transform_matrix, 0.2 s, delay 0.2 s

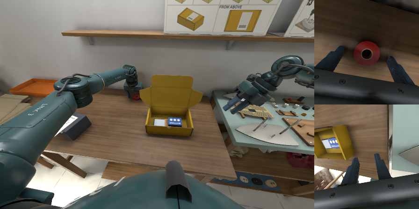R 477 -259 150, -3 42 -91, 7 -90 -42, 34. L 671 236 17, 17 -1 -99, 0 -100 1, 96. Base. Head 8 42. Camera 112 11 472, 74 10 -67, 14 -99 0
right matrix: 0.997 0.072 -0.027 0.477 0.077 -0.904 0.421 -0.259 0.005 -0.422 -0.907 0.150; gripper: 0.034
left matrix: 0.985 0.002 0.170 0.671 0.004 -1.000 -0.010 0.236 0.170 0.011 -0.985 0.017; gripper: 0.096
base: 0.000 0.000 0.000
head: 0.138 0.734

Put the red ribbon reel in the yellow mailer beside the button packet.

right matrix: 0.997 0.072 -0.027 0.477 0.077 -0.904 0.421 -0.259 0.006 -0.422 -0.906 0.150
left matrix: 0.985 0.002 0.172 0.671 0.004 -1.000 -0.009 0.236 0.172 0.010 -0.985 0.015
